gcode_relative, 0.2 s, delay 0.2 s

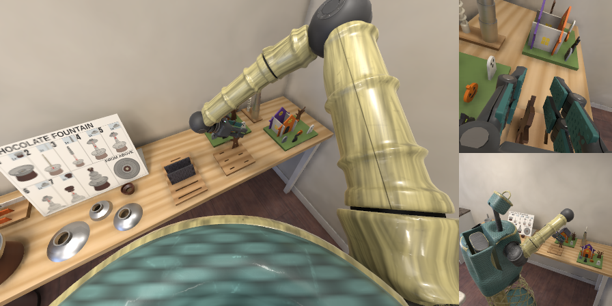R 721 -61 132, 40 -73 -56, -88 -48 0, 36. Base. Head -1 51. Camera 126 -1 695, 63 -1 -78, -2 -100 0

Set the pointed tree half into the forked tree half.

G91 G1 X0.0 Y0.0 Z0.0 A0.0 B0.0 C0.0 S2.2
